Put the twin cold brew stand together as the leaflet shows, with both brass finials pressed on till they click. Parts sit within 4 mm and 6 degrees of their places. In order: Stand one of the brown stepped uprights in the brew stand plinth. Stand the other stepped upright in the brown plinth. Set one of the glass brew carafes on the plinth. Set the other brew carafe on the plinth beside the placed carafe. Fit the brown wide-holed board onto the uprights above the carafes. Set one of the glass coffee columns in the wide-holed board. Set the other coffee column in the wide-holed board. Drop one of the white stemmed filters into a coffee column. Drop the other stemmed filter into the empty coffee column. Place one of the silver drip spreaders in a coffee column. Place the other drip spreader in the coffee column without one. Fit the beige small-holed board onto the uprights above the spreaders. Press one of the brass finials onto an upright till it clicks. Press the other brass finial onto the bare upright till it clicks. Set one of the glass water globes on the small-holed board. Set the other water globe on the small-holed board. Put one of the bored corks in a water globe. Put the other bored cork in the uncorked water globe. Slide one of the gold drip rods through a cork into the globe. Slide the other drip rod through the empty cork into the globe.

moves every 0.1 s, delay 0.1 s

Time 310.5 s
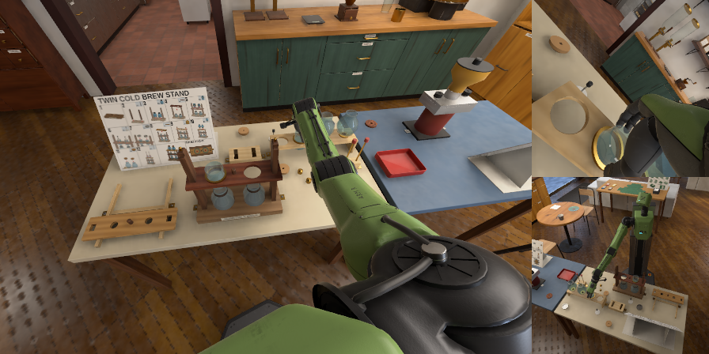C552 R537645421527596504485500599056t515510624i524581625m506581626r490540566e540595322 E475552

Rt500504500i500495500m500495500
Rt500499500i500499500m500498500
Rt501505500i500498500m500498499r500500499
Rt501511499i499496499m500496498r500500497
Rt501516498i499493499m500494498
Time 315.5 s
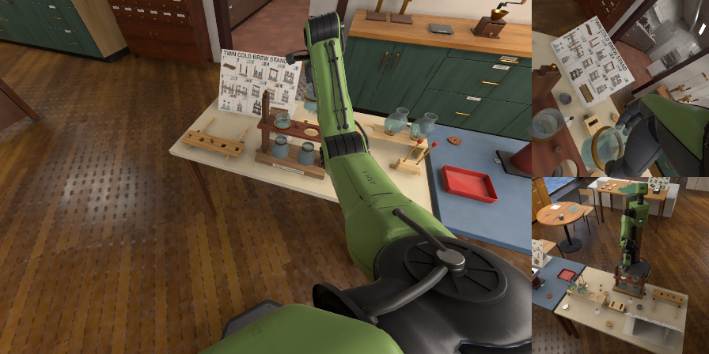C552 R540588412527596501494500600049t515514624i524578625m506577626r489543556e544582329 E475552

R501507495500502500500
R503514489500504500500
R505522484500505500500
R506526483500506500500
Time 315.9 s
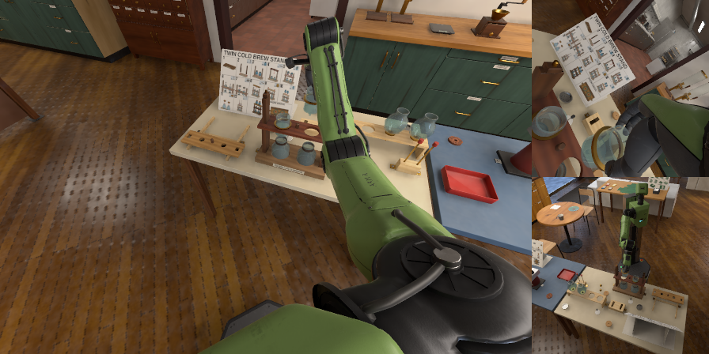C552 R541592409527596500498500600049t515514624i524578625m506577626r489543556e546588326 E475552

R505526485500505500500
R503521489500503500500
R502516493500502500500
R501513496
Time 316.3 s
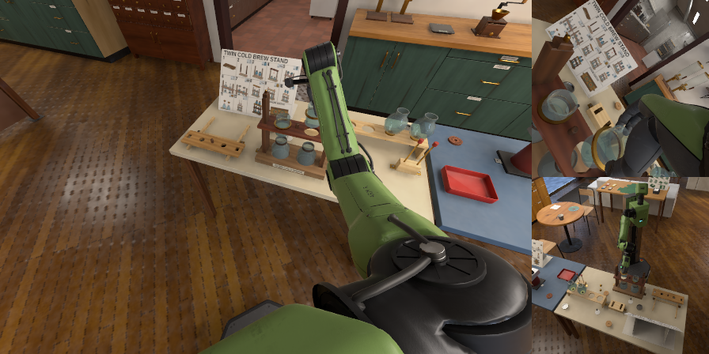C552 R543603403528596499504500600049t515514624i524578625m506577626r489543556e550595321 E475552

R500508498500501500500
hold
R500499500
hold
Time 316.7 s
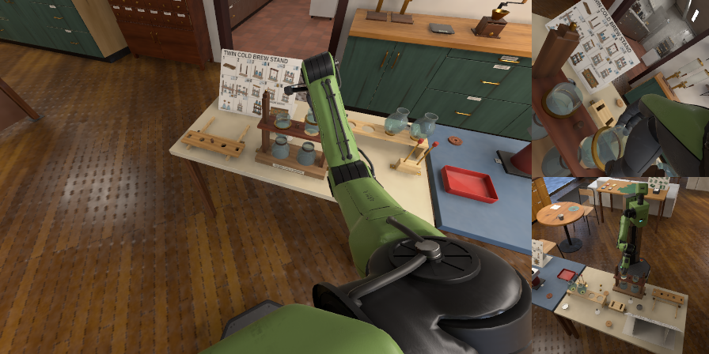C552 R543606403527596499505500600049t515514624i524578625m506577626r489543556e550597320 E475552

hold
R500501500500499499500
R500503500500498499500
R500505499
R499506499
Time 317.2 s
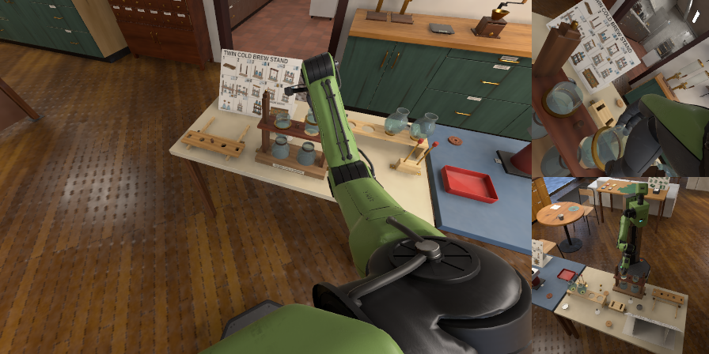C552 R543607403529596499504500600049t515514624i524578625m506577626r489543556e550597320 E475552

R499507500
R499509500
R499512499
R500513499
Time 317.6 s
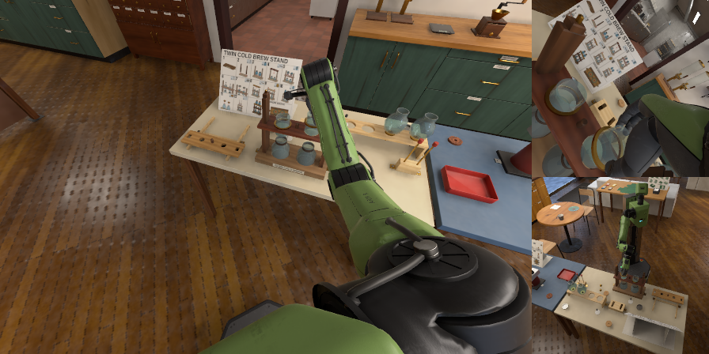C552 R543610403528596499504500600049t515514624i524578625m506577626r489543556e551599318 E475552

R500513500501499500500
R500513499
R499513499
R499511500
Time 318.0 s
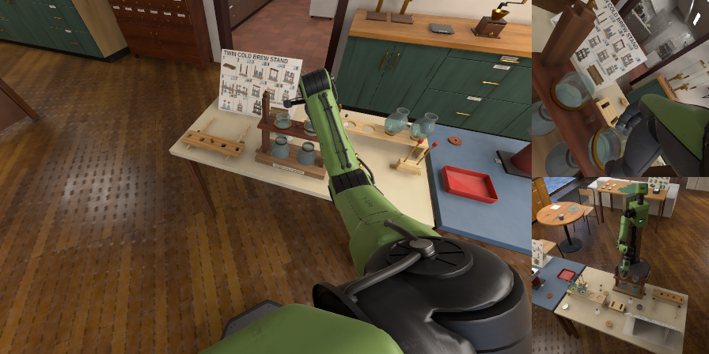C552 R543616403529596500503499600049t515514624i524578625m506577626r489543556e551602316 E475552

R500507500
hold
hold
hold
hold
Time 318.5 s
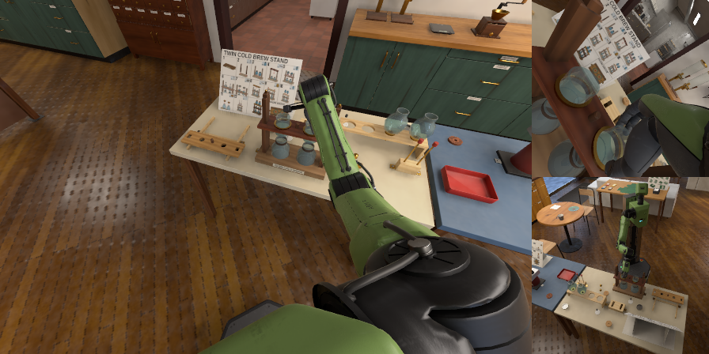C552 R543619403529596500503499600049t515513624i524578625m506578626r489543556e551603316 E475552

R500500499t500508499i499496500m500496499
Rt500499500i500499500m500499500
Rt500498500i500501500m500502500
Rt500498500i500503500m500503500
Rt500497500i500504500m500504500
Rt500493500i500508500m500509500r500499502
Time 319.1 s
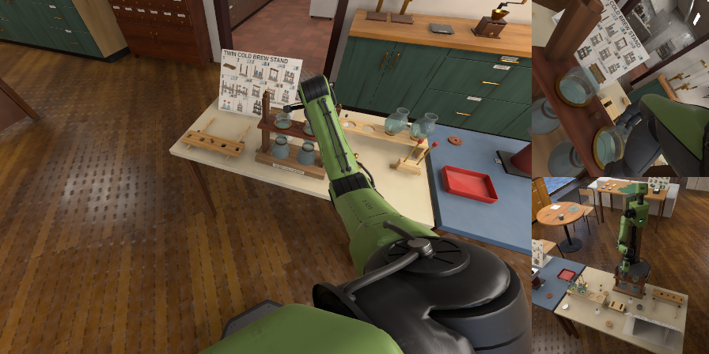C552 R543619403529596500503499600055t515511624i524581625m506581626r489543556e552603316 E475552

Ri500508500m500509500r500499505
Ri500506500
Rr501499506
Rr501499505
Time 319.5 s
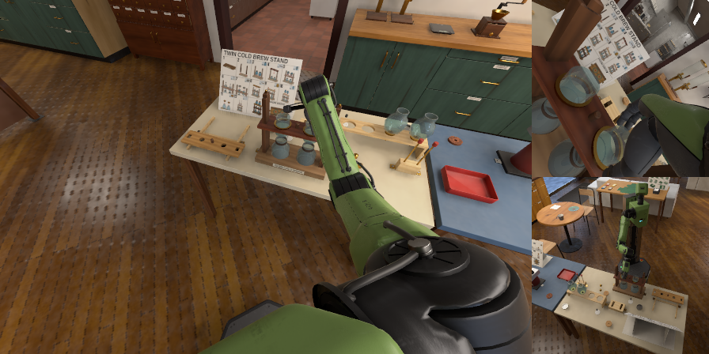C552 R543619403529596500503499600070t515504624i524589625m506589626r490541561e552603316 E475552

Rr500499504
Rr500499503
hold
hold
R499494500
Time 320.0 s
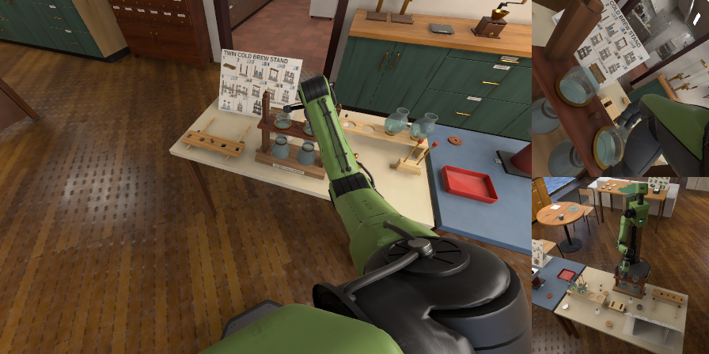C552 R543619403529596500503499600070t515504624i524589625m506589626r490540566e552603316 E475552

R499484501
R499470501500500500500
R500457501
R500447502500499500500
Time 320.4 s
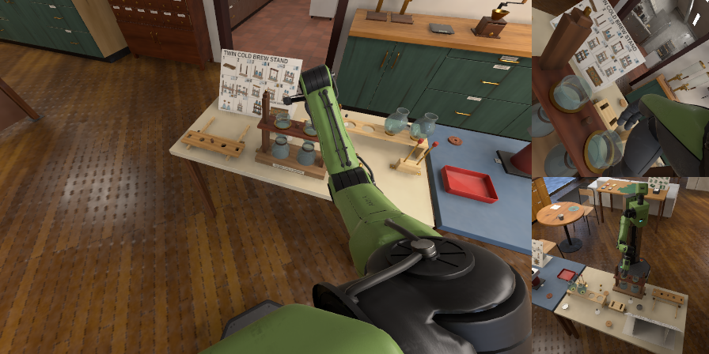C552 R543607403529596500503499600070t515504624i524589625m506589626r490540566e550598319 E475552

R500443501
R501450499500498500500
R502462498
R501477498
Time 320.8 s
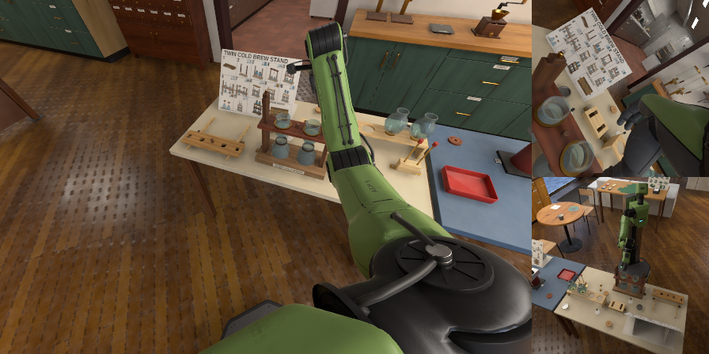C552 R543587403529596501501499600070t515504624i524589625m506589626r490540566e548587326 E475552

R501490499
hold
hold
hold
hold
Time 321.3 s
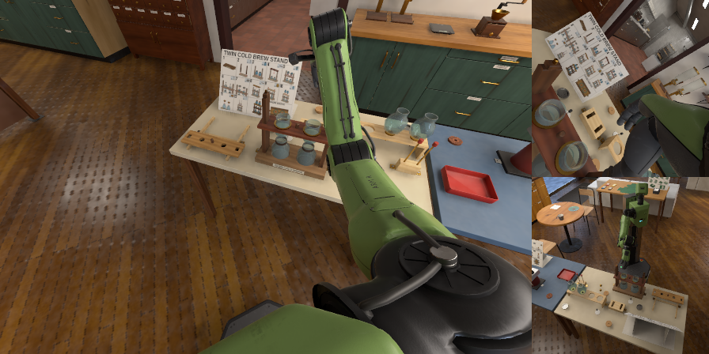C552 R543585403528596501501499600070t515504624i524589625m506589626r490540566e548586327 E475552

R499500500500499500500 B500500498
B500500490
B500500475
R501500500 B500500458
R502500500 B500500444
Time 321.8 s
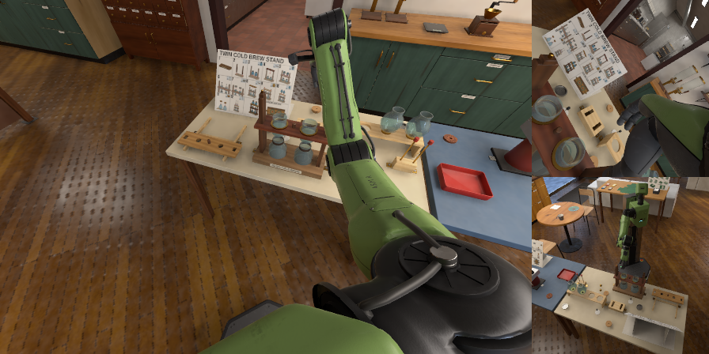C552 R543585403529596501500499600070t515504624i524589625m506589626r490540566e550586326 E475552

R502500500500501500500 B500500435
R501499499 B500500432
R500499499 B499500434
R499499500500500500500 B499500442
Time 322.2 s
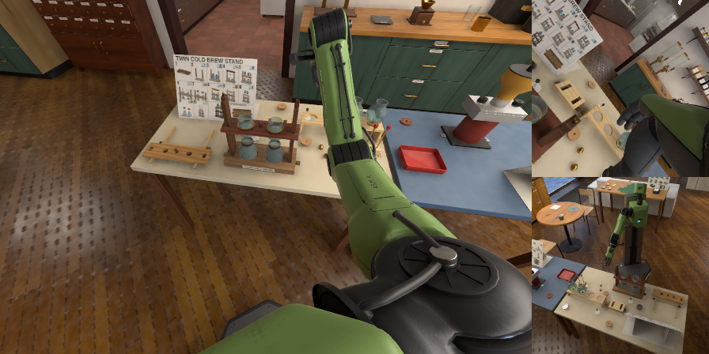C552 R544585403529596500501499600070t515504624i524589625m506589626r490540566e550586326 E475552

B499500454
B499500471
R498500500 B500500488
R497500500 B505500497
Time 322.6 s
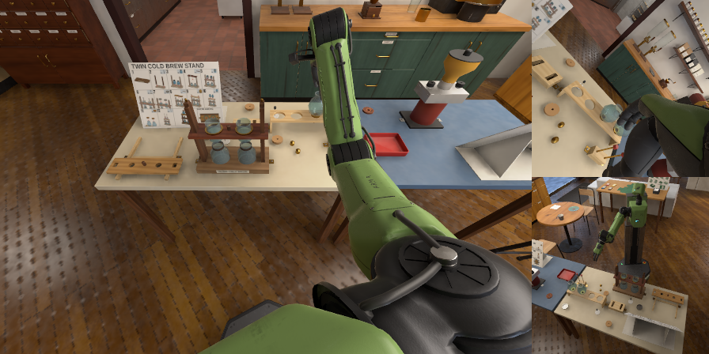C552 R543584403528596500500499600070t515504624i524589625m506589626r490540566e548586327 E475552

B515500498
B526500497
B537500499
B547500500
